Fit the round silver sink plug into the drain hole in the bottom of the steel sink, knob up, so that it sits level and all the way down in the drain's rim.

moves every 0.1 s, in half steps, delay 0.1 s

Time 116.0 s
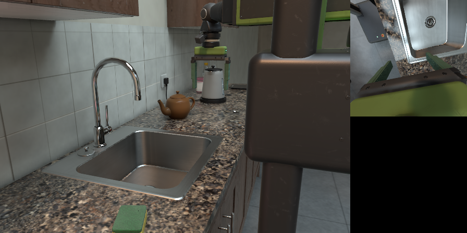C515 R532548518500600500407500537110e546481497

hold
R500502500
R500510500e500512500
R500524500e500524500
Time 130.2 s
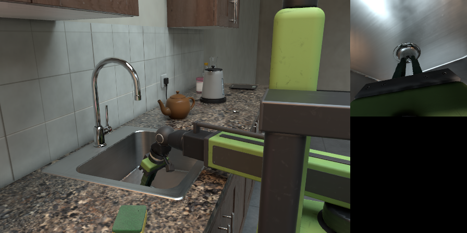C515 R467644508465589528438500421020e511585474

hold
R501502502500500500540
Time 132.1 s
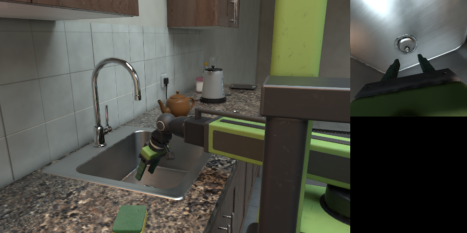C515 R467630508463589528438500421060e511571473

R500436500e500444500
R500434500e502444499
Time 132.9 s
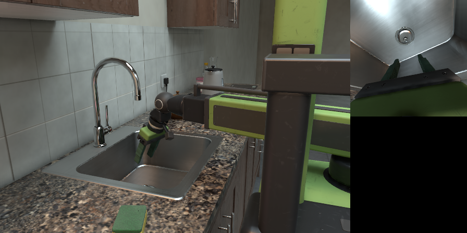C515 R467613508465589528438500421060e511553474

hold
R501500502
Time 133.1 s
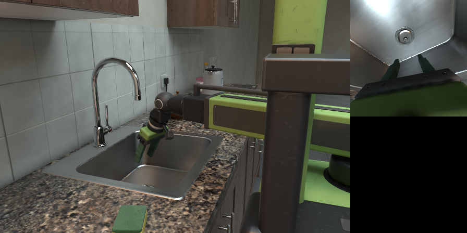C515 R467613508465589528438500421060e511553474

hold
hold
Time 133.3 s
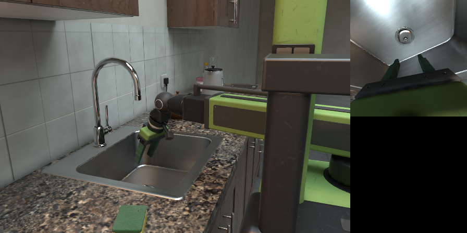C515 R467613508465589528438500421060e511553474

hold
hold
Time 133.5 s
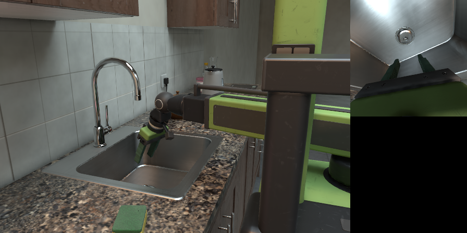C515 R467613508465589528438500421060e511553474

hold
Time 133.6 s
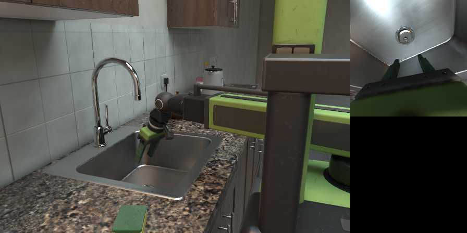C515 R467613508465589528438500421060e511553474

hold
hold
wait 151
done
